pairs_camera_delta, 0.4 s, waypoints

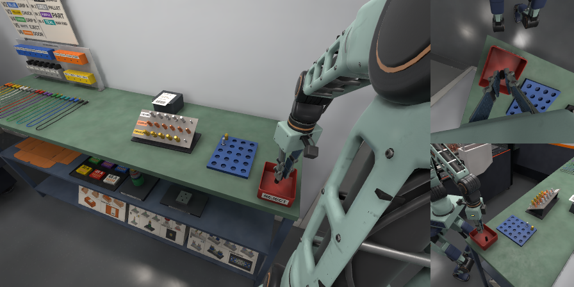R 208 91 609, -2 75 66, -96 18 -23, 14. Base. Camera 561, 0 -75 -66

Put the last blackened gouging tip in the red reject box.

position x=+1 y=+30 z=+28 rotation rx=+0.0 ry=+0.3 rz=-0.4 grip=-13 | base forward=+0 left=+0 turn_left=+0.0
